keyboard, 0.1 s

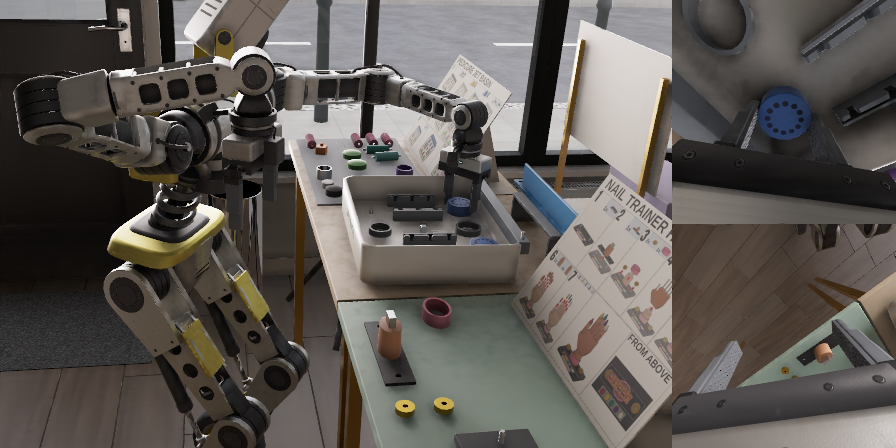R -109 475 1093, 0 100 0, 34 0 94, 110. L 312 691 1651, 0 100 0, -74 0 67, 58. Base. Camera 740, 2 42 91, 100 -4 0

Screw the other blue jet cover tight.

L> e12 x3
